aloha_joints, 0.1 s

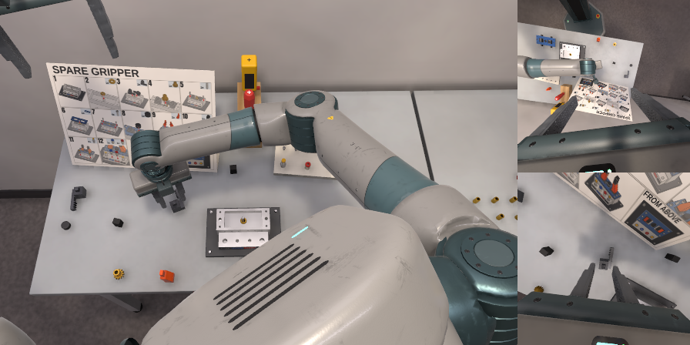R joints 63 0 -94 80 64 -82 78, 531 115 64, 0 0 -100, 8 -100 0, 42. L joints 118 34 -97 94 113 -97 60, 600 180 545, 0 0 -100, 0 100 0, 128. Torso joints 929. Base. Camera 72 36 1053, 42 -15 -90, -31 -95 1
[2.052, 0.595, -1.693, 1.648, 1.975, -1.690, 1.053, 1.00, 1.104, 0.005, -1.645, 1.390, 1.115, -1.424, 1.358, 0.32, 0.929, 0.000, 0.000, 0.000]

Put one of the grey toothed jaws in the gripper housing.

[2.051, 0.596, -1.693, 1.647, 1.975, -1.690, 1.052, 1.00, 1.071, -0.002, -1.658, 1.343, 1.091, -1.384, 1.325, 0.32, 0.929, 0.000, 0.000, 0.000]
